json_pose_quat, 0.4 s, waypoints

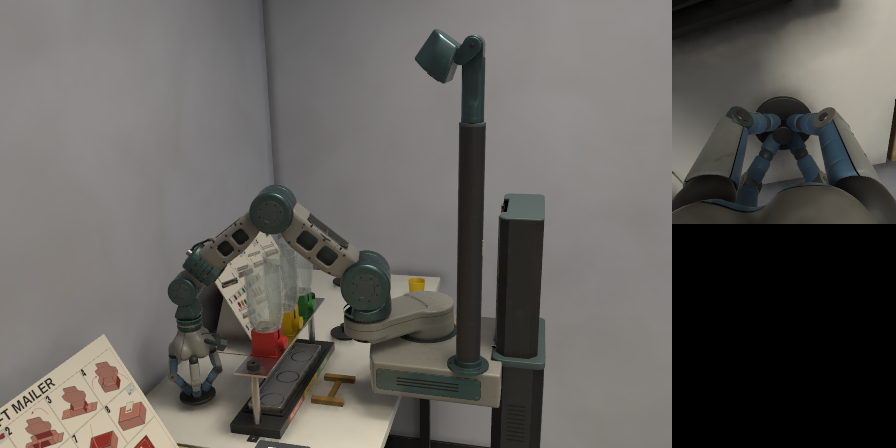R 590 210 37, 0 0 -100, 85 53 0, 17, tips 0 -19 156, 18 0 157, 0 17 157, -18 0 156. Base. Camera -183 1470 851, 29 -92 -28, -96 -29 -4
{"arm": {"position": [0.590, 0.210, 0.037], "rotation": [0.000, -0.487, -0.873, -0.003], "gripper": 0.017, "thumb": [0.000, -0.019, 0.156], "index": [0.018, 0.000, 0.157], "middle": [0.000, 0.017, 0.157], "ring": [-0.018, 0.000, 0.156]}, "base": [0.000, 0.000, 0.000]}

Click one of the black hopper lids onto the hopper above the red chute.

{"arm": {"position": [0.590, 0.210, 0.091], "gripper": 0.002, "thumb": [0.000, -0.001, 0.147], "index": [-0.009, 0.000, 0.140], "middle": [0.000, -0.012, 0.139], "ring": [0.009, 0.000, 0.140]}}
